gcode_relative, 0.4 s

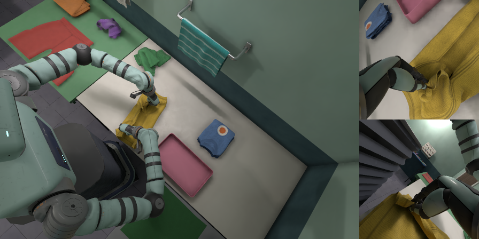R 324 25 35, -20 36 -91, -45 80 41, 0, tips 13 27 104, 18 37 104, 4 36 104. L 520 82 41, -17 31 -93, -44 82 36, 0, tips 11 -35 105, 18 -40 105, 3 -42 105. Base. Camera 352 -302 1037, 24 21 -95, 84 -54 10

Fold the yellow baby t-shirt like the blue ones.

T1 G91 G1 X0.2 Y-0.8 Z-5.9 A0.4 B0.4 C0.0 S0.0
T2 G91 G1 X2.5 Y-4.2 Z-8.8 A0.8 B0.6 C0.0 S0.0
